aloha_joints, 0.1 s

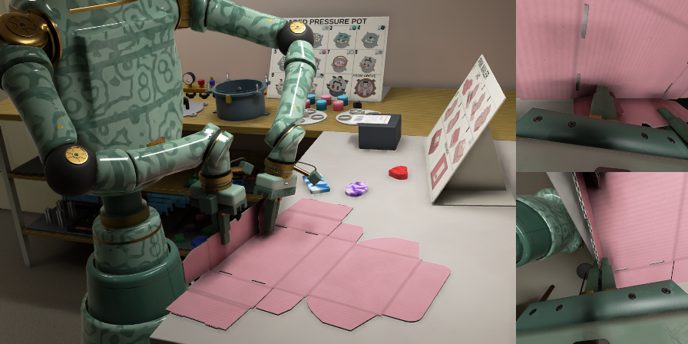R joints 55 25 -83 101 86 -105 17, 379 -76 833, 0 0 -100, 100 2 0, 3. L joints 78 24 -117 89 100 -49 78, 405 61 803, -9 -30 -95, 3 -95 30, 0. Torso joints 383. Base. Camera 1154 -1006 1480, -54 75 -38, 83 55 -8
[1.368, 0.413, -2.046, 1.548, 1.749, -0.859, 1.366, 0.00, 0.967, 0.432, -1.451, 1.758, 1.498, -1.828, 0.292, 0.02, 0.383, 0.000, 0.000, 0.000]

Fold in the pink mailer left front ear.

[1.367, 0.415, -2.045, 1.547, 1.750, -0.858, 1.363, 0.00, 0.966, 0.429, -1.452, 1.753, 1.498, -1.827, 0.287, 0.00, 0.382, 0.000, 0.000, 0.000]
